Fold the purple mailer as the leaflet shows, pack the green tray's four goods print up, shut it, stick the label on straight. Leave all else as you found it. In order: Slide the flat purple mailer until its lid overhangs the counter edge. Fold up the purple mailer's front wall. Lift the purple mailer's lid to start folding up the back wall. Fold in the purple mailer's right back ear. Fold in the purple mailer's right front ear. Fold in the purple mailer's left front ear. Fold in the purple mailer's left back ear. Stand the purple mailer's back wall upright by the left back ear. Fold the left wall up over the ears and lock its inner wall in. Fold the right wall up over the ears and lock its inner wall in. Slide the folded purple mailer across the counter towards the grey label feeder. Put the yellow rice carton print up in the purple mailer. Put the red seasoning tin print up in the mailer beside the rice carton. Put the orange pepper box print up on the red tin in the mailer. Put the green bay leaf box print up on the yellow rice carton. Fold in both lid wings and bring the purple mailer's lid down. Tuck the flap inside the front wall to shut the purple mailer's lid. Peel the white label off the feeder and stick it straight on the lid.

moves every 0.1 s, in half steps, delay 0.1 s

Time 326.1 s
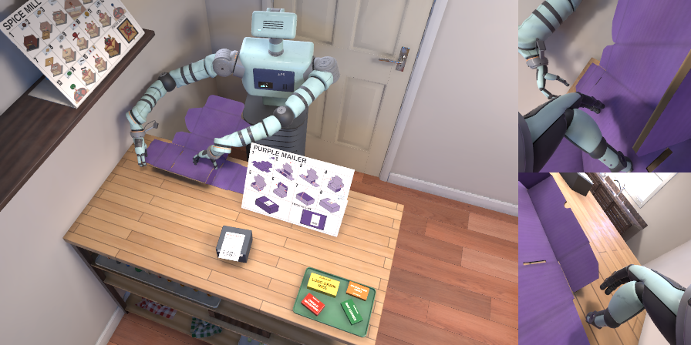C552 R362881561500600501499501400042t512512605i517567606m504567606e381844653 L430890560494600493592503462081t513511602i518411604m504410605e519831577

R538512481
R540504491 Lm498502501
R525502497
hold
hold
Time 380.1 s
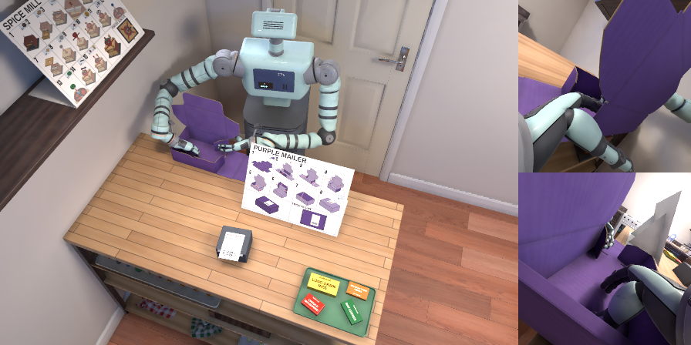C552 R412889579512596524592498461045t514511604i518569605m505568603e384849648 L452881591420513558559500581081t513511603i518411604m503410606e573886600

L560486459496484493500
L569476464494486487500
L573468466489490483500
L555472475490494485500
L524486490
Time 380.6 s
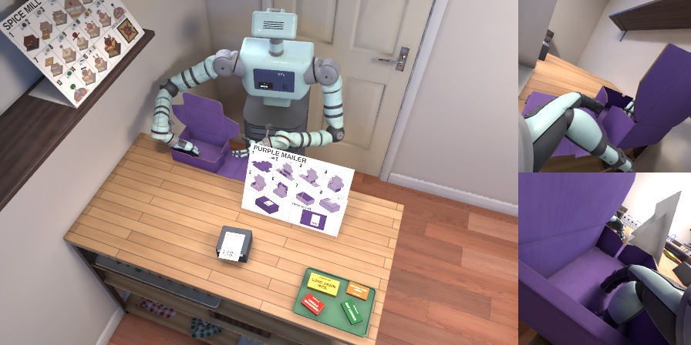C552 R412889579512596524592498461045t514511604i518569605m505568603e384849648 L470877577413524544545500589081t513511603i518411604m503410606e584888605

hold
hold
hold
hold
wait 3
L509492496480498486500
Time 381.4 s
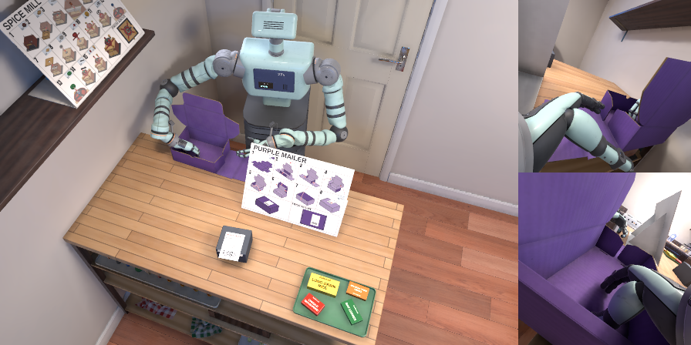C552 R412889579512596524592498461045t514511604i518569605m505568603e384849648 L474876576414527543544500590081t513511603i518411604m503410606e587887605

L521486492457498472500
L524482490451500468500
L524484490451500468500
L524486490451500468500
L524490495449498469500
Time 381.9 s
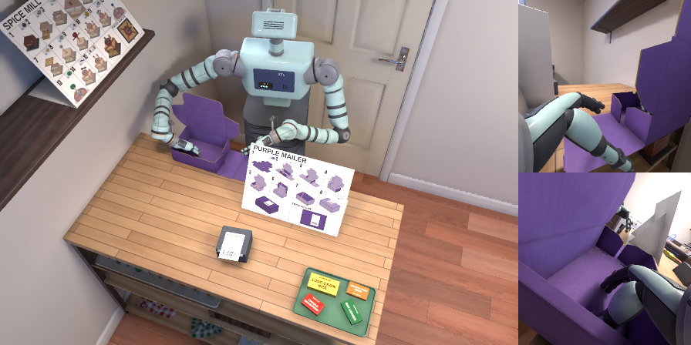C552 R412889579512596524592498461045t514511604i518569605m505568603e384849648 L480874573425562524547524585081t513511603i518411604m503410606e589884600

L526506512449490474500
L528524526450484480500
L528532535449480483500
L530536539448476485500e518528600
L530538539448476485500
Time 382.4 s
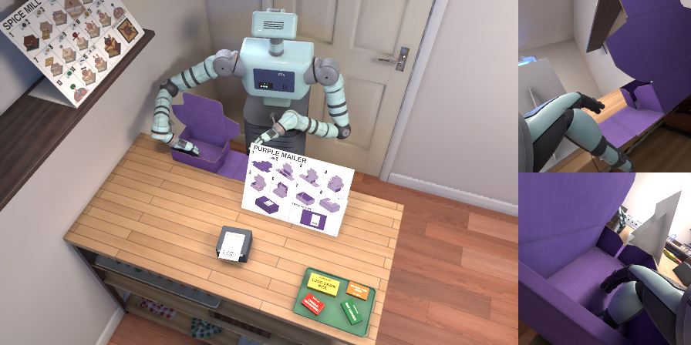C552 R412889579512596524592498461045t514511604i518569605m505568603e384849648 L488878576439578485545550574081t513511603i518411604m503410606e591888610

L529542537448478485500
L524550531454480489500e524504584
L516558523462484494500e518498564
L507566514473492500500e511498541
L498572505485498505500e504498518
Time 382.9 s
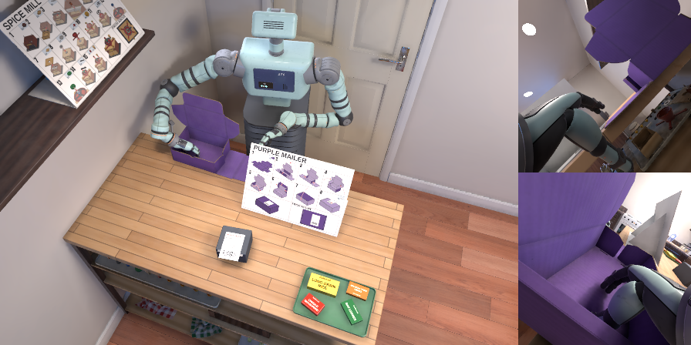C552 R412889579512596524592498461045t514511604i518569605m504568603e384849647 L496894585455565439538576553081t513511603i518411604m503410606e597890635

L494574501488500508500t500499500e496502502
L494566496490500507500
L488544479493500504500
L480520463496500502500
L475504454
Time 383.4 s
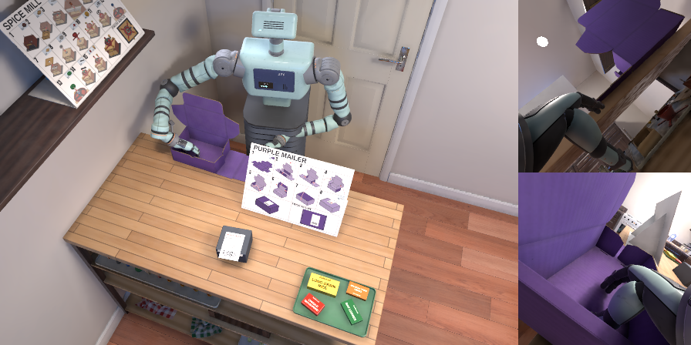C552 R412889579512596524592498461045t514511604i518569605m504568603e384849648 L494910582451556433533583545081t513510603i518411604m503410606e596891635

L476496456
L485494474
L496494491
hold
hold
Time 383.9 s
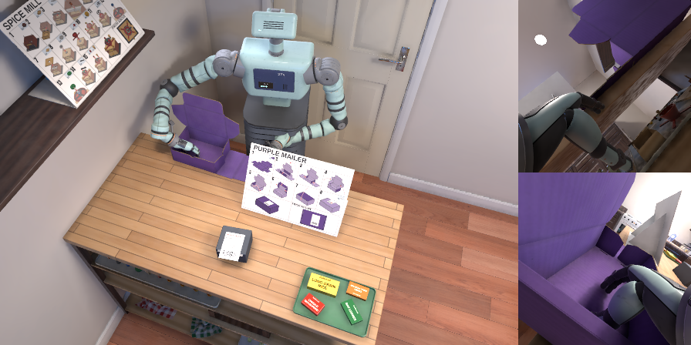C552 R412889579512596524592498461045t514511604i518569605m505568603e384849648 L490910575451556433533583545081t513510603i518411604m503410606e591892630

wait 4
L497478499500502500500
L499458498500504500500
L498450496500504500500
L495444494500506500500
L488436486500512500500e507494465
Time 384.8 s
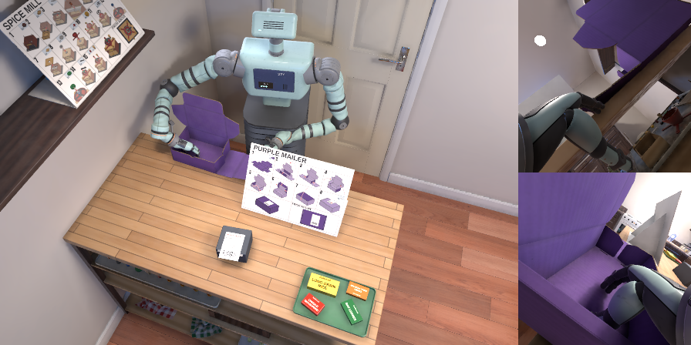C552 R412889579512596524592498461045t514511604i518569605m505568603e384849648 L490903575450556434534583545081t513510603i518411604m504411606e592892629

L480432481500518500500m500499499e507488441
L471426487502524499500e504482422
L464422495504530496500e501474403
L458424501508530489500e489464387
L454430502513530485500e474452379
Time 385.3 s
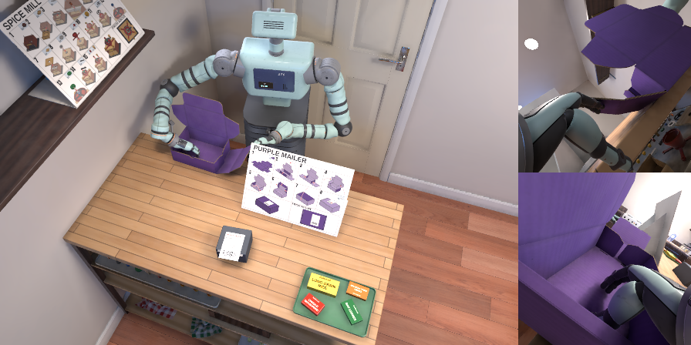C552 R412889579512596524592498461045t514511604i518569605m504568603e384849648 L484884572439558446544581538081t513510603i518412605m504411605e593888612

L451436500514532478500i500498499e463432367
L446442495515536472500e456406357
L446448491517540467500i500497499e454374358
L449452487515542463500e455344368
L450460489515542462500i501495498e449328392
